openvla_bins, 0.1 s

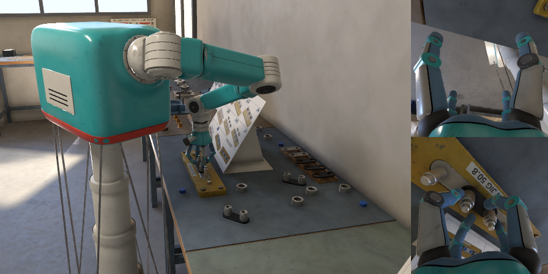R -17 91 1373, 0 94 34, -23 -33 92, 67, tips 0 -39 123, 18 0 118, 0 41 123, -18 0 118. L -232 -81 1571, 0 94 33, 95 10 -28, 126, tips 0 73 123, 73 0 123, 0 -73 123, -73 0 123. Base. Camera 597, -1 -94 -34

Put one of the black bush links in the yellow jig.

128 128 129 128 128 128 106 128 125 130 128 128 128 128 132 130 128 128 128 128 128 128 128 128 128 255 128 128 128 128 128 128 128 128 128 128 128 128 128 128 128
